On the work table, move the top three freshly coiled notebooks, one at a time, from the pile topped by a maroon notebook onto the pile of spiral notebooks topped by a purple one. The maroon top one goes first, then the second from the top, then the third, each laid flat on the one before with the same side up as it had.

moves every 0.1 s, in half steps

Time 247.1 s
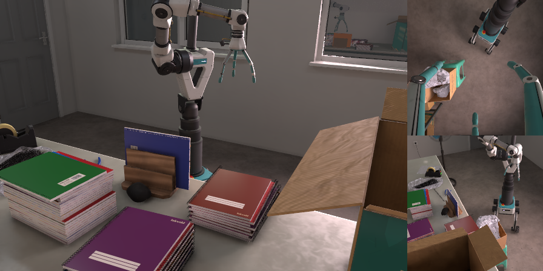C521 R542595688500600500584500554175t500404700i583548700m417548700e455509673

R501498503
Rt500512505i495498503m505497503
Rt500556515i474488510m524486510
Rt500602510i443472515m554468515
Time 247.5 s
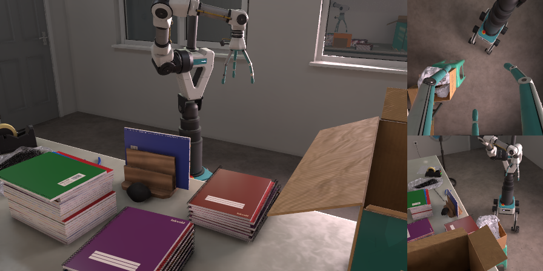C521 R542595688500600500584500554134t500440712i568541706m431540706e454509673

Rt500631485i432467511m564462511
Rt500614462i440470503m558466503
Rt500565467i466483498m532481498
Rt500524484i489495499m509494499
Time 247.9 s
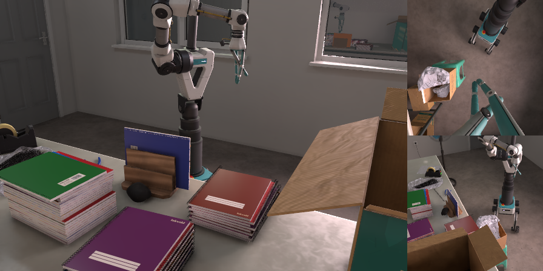C521 R542595688500600500584500554045t500572679i502508714m494501713e455509673

Ri498499499m502499499
Rt500481512i500498489m500502489
Rt500453520i503496465m499503465
Rt500441519i509498441m493507441
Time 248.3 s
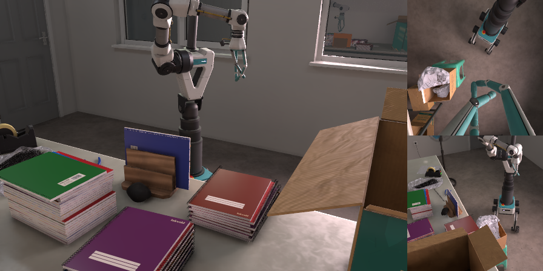C521 R542595688500600500584500554021t500541695i502506692m497498689e455509673

Rt500452509i511500449m492508450
Ri509502470m492508474
Rt500489500i504504491m496505493
Rt500493500i503502494m497502494
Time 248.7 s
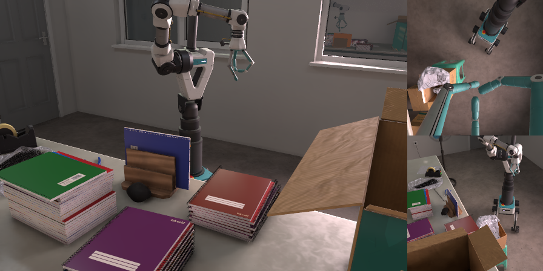C521 R542595688500600500584500554012t500506699i513507651m487508651e455509673

Rt500494499
Rt500493499
Rt500492499
Rt500490501
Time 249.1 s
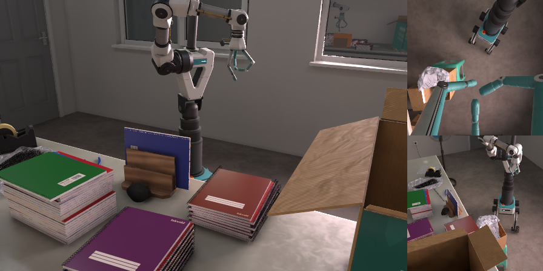C521 R542595688500600500584500554011t500496698i514508646m486508646e455509673

Rt500488502
Rt500491501
hold
Rt500498500
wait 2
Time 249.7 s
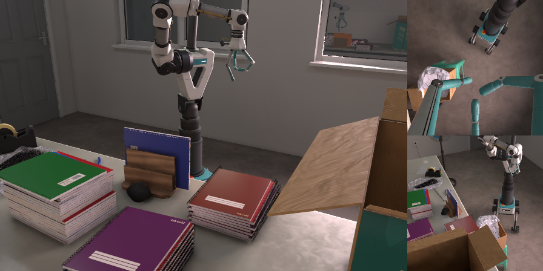C521 R542595688500600500584500554019t500485699i514508646m486508646e455509673

hold
hold
R500498504
R501496507
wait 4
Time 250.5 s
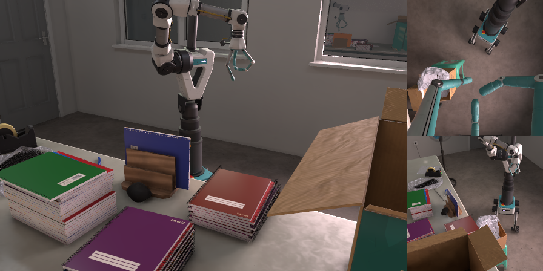C521 R542595688500600500584500554019t500485699i514508646m486508646e455509674

B500499500
B503495502
B507488505
B511479508
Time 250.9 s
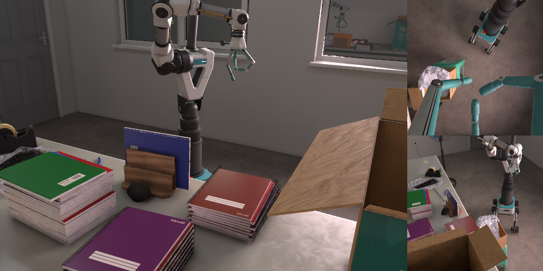C521 R542595686500600500584500555019t500485699i514508646m486508646e454509671

B516471511
B521463514
B524457517
B527452519
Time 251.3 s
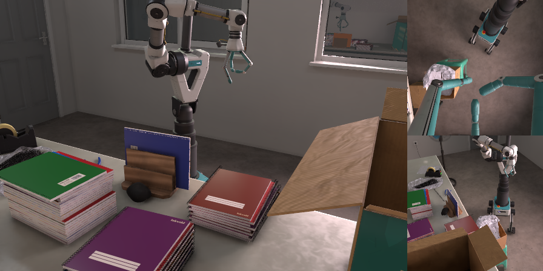C521 R536595672500600500581500558019t500485699i514508646m486508646e449509655

R496498500 B531447521
B533443522
B535441524
B536439524
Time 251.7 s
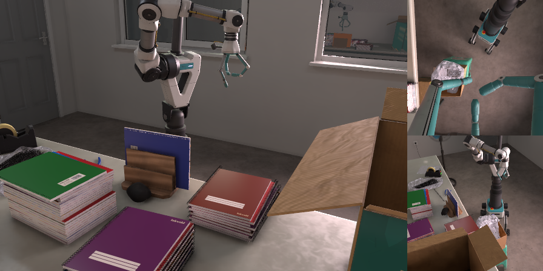C521 R530595651500600500577500564019t500485699i514508646m486508646e445509629

B536438524
B535439524
B534441524
B532444522
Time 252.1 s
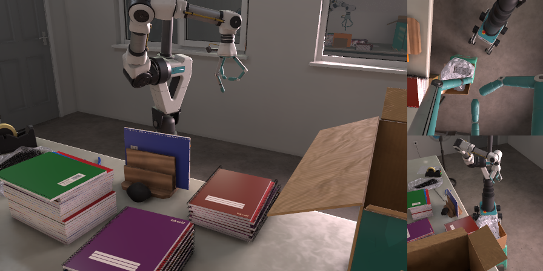C521 R525595627500600500572500569019t500485699i514508646m486508646e443509600

B530448520
B527453518
B524459516
B519466514
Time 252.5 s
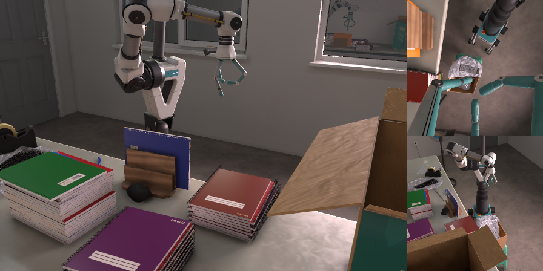C521 R523595610500600500569500573019t500485699i514508646m486508646e443509578

B515473511
B511481508
B506490504
hold
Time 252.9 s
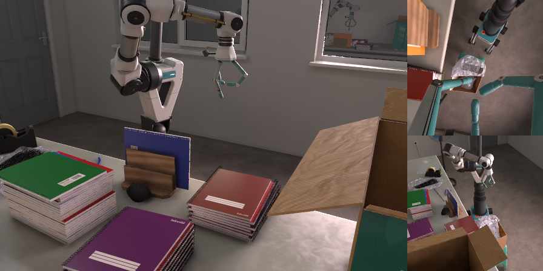C521 R523595604500600501567500574019t500485699i514508646m486508646e443509569

hold
hold
hold
hold
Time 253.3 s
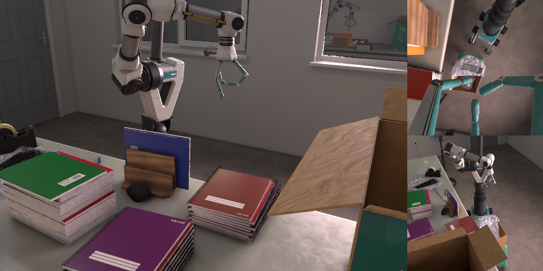C521 R523595605500600500567500574019t500485699i514508646m486508646e443509568

hold
hold
hold
hold
R498500495499488502500
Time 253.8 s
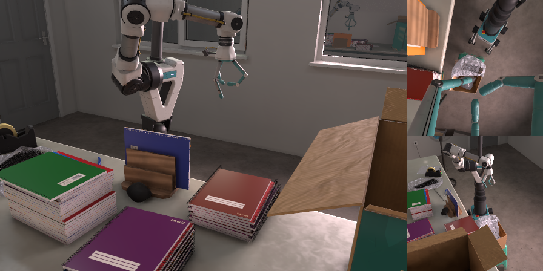C521 R523595605500600500567500574019t500485699i514508646m486508646e442509568

R496500483501474503500
R495502467502454505500
R494504454502438505500
R493506442501426507500
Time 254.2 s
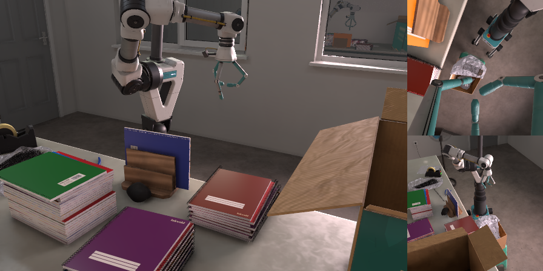C521 R522595600498600501551500586019t500485699i514508646m486508646e442513563

R490506432500418509500
R488506423500414509500
R487506416498412510500e492542457
R485508408496412509500e489540460
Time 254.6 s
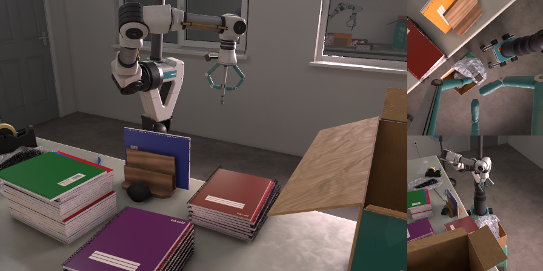C521 R520597588493600500506501600019t500485699i514508646m486508646e442520555

R486508402496410509500e486538463
R486508398494410508500
R486508391494410508500
R485510389492410508500
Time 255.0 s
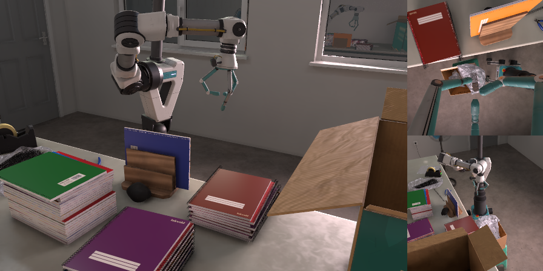C521 R518598570490599493457502590019t500485699i514508646m486508646e439526549

R485510384490412507500
R487514381491410505500
R486516378489410504500e455536467
R487518376489410504500e450536469
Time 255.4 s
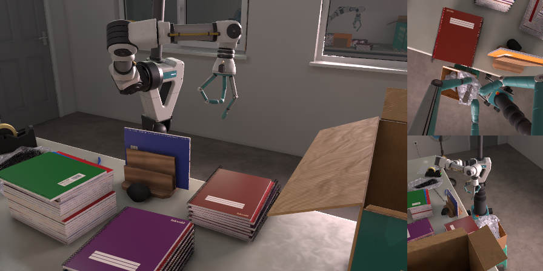C521 R516601550493599485419503559019t500485699i514508646m486508646e433533544

R487520376488410501500
R489524375488410501500
R488528373489412500500
R490530373489412500500
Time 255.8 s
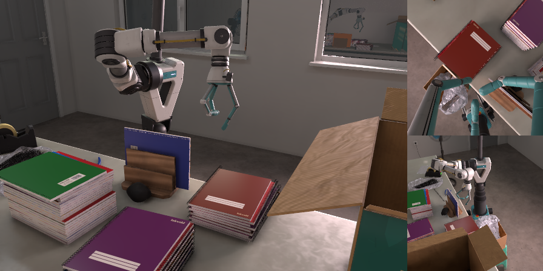C521 R514605529501598478401504512019t500485699i514508646m486508646e425540539

R490534378490410498500
R491538380491410496500e441560474
R493542381490410493500e444558478
R494548384490410493500
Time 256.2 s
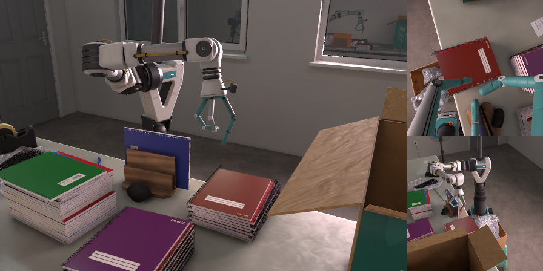C521 R514611509514597478407505463019t500485699i514508646m486508646e415549534

R496552389490410493500
R497556396492412492500
R499560402493416490500
R500566410495424491500
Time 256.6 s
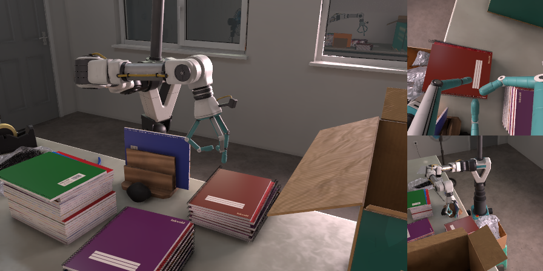C521 R515620491527595485436506424019t500485699i514508646m486508646e411559531

R501572418494436493500
R500586426495454496500
R501594433497472497500
R497588446
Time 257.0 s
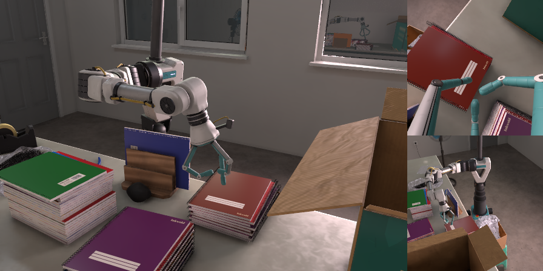C521 R515634479533594493461507408019t500485699i514508646m486508646e413569529

R498568460
R498540480
hold
R500504500
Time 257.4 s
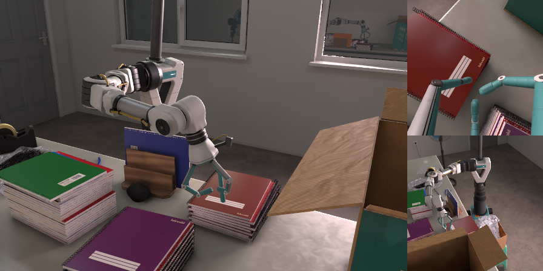C521 R515643473534594494463507407019t500485699i514508646m486508646e416573528

R499498502498500499500
hold
hold
R500498504
R500502504
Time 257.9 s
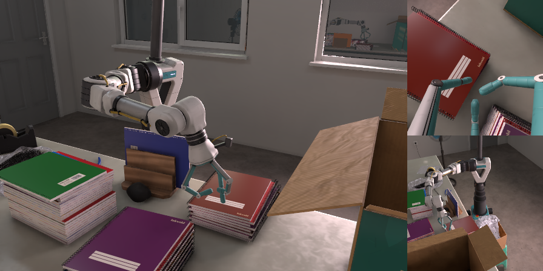C521 R515643473534594493463507407019t500485699i514508646m486508646e415573528

R500506504
R501510503
R501510503
R500510504
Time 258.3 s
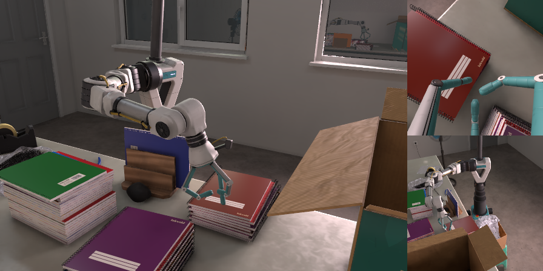C521 R515645473534594493463506407019t500485699i514508646m486508646e415574528

R498508504
R498508504
R498510504
R498510504
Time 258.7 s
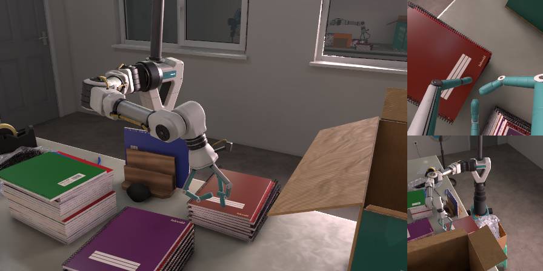C521 R515647473534594493463507407019t500485699i514508646m486508646e415575528

R498510504e504500500
R501508503e506500501
R498496504e504504500
Re505510498
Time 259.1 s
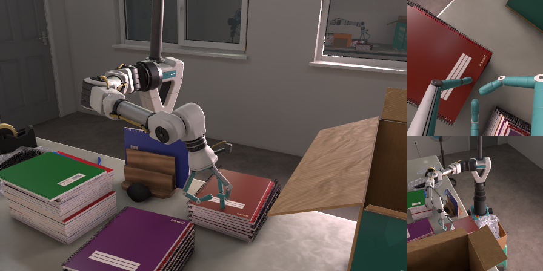C521 R515648473534594493464506407018t500485699i514508646m486508646e415575528

R499496502t500499501
hold
Rt500498501
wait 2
R500490500t500499500
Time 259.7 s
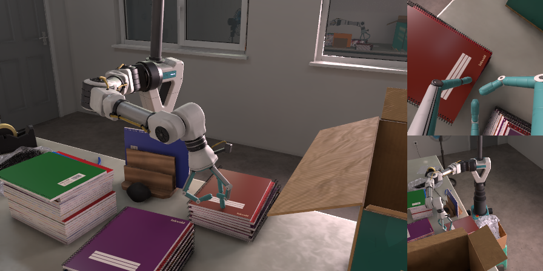C521 R515648473534594493463507407019t500484700i514508646m486508646e415575528

R495482496
R486478481t500500499
R472484464t500501500
R469500460t500501500
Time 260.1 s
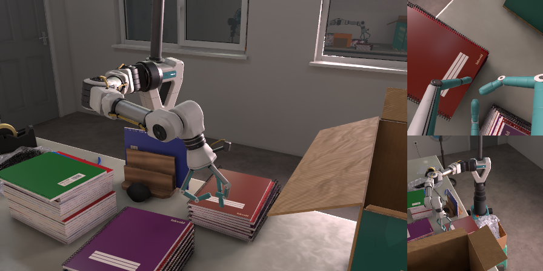C521 R513645470534594493463506407019t500484699i514508646m486508646e415575528

R475518467
R488520488
R500518509
R508508526
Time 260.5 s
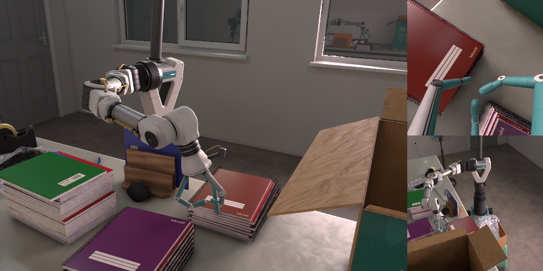C521 R510649466534594493464507407019t500484700i514508646m486508646e415577528

R513502536
R514502539
R516504542
R518506549t500496501
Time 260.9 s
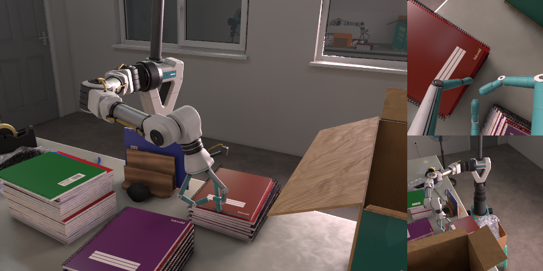C521 R512649471534594493463506407017t500487699i514508646m486508646e414576528

R523504558t500494501
R527502568t500492502
R528500571t500492502
R524486559t500496502
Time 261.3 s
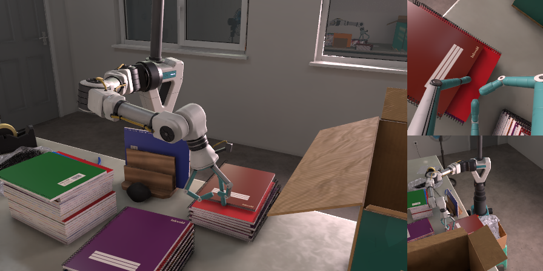C521 R516650481534594493463506407021t500482700i514508646m486508646e412576528

R515470540t500499501
R512458532498500504500t500504500e505478502
R513448534495502507500t500506498e512468503
R524456561488504512500e524458504
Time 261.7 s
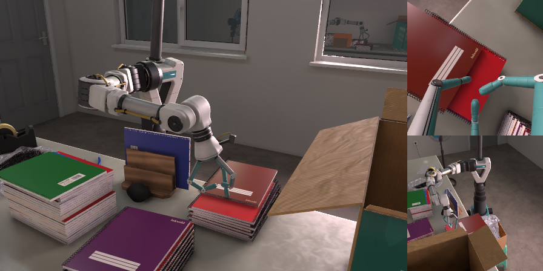C521 R519645487533594492463505407019t500484700i514508646m486508646e413572529

R539468589480504520500t500501499e545448507
R550482616474506526500
R558488632471506531500
R560492638469508532500
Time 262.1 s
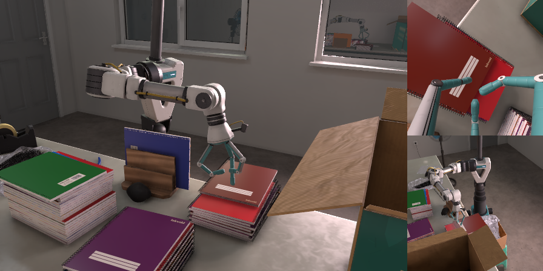C521 R525642502521596480461489409019t500485699i514508646m486508646e422563530

R561494640468508534500
R561494640468508534500
R561496640468508534500
R563496641469508532500e673462578
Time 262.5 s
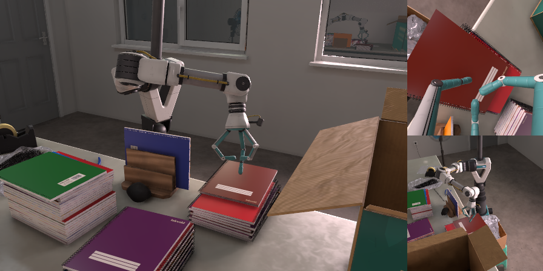C521 R534641523502593462461466414019t500485699i514508646m486508646e446554537

R563496641469508532500
R561498640469506532500
R560502638469506532500
R552514621473506527500
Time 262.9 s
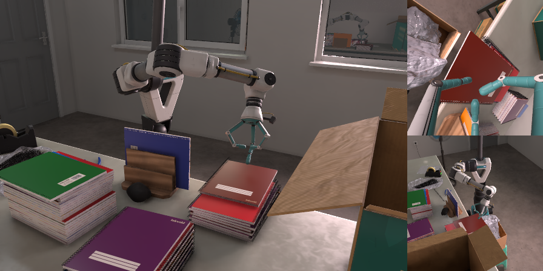C521 R543640544484583447466445424019t500485699i514508646m486508646e475550553

R542532599477506523500
R527558564483504514500
R513582536490502509500
R503588512
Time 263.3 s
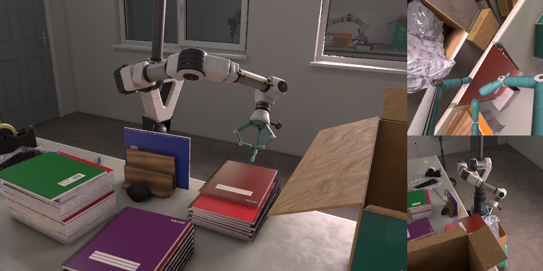C521 R548647556474575439470434431019t500485699i514508646m486508646e491557567

R499580502
R498556499
hold
hold
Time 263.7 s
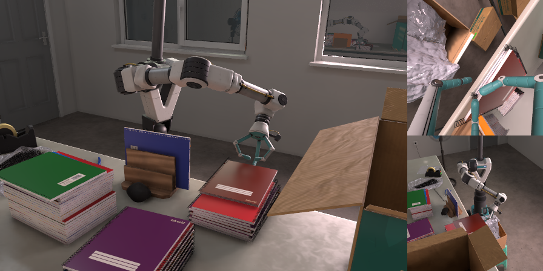C521 R548658556474574438471433432019t500485699i514508646m486508646e494564567

R499500502500500500500
hold
hold
R493498486
R486498468
